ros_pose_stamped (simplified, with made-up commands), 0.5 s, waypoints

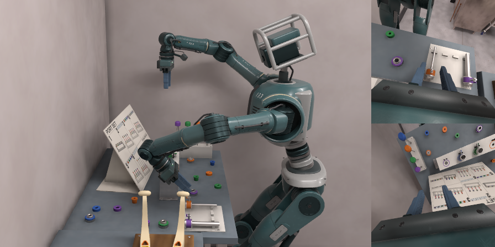R 539 -142 1140, -1 0 -100, 0 100 0, 45. L 372 313 849, -69 -11 -71, -15 99 -1, 36. Base. Camera 189 1678 1525, 14 -95 -29, -99 -15 2
right_pose: {position: {x: 0.5388, y: -0.1417, z: 1.1402}, orientation: {x: 0.000, y: -1.000, z: -0.001, w: 0.006}}
right_gripper: {position: 0.0449}
left_pose: {position: {x: 0.3721, y: 0.3129, z: 0.8489}, orientation: {x: 0.066, y: -0.924, z: 0.034, w: 0.376}}
left_gripper: {position: 0.0356}
base: {forward: 0.0000, left: 0.0000, turn_left: 0.000}

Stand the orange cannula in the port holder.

right_pose: {position: {x: 0.5384, y: -0.1416, z: 1.1405}, orientation: {x: 0.000, y: -1.000, z: -0.001, w: 0.006}}
left_pose: {position: {x: 0.3719, y: 0.3141, z: 0.7823}, orientation: {x: 0.069, y: -0.923, z: 0.031, w: 0.377}}
base: {forward: -0.0002, left: 0.0000, turn_left: 0.000}
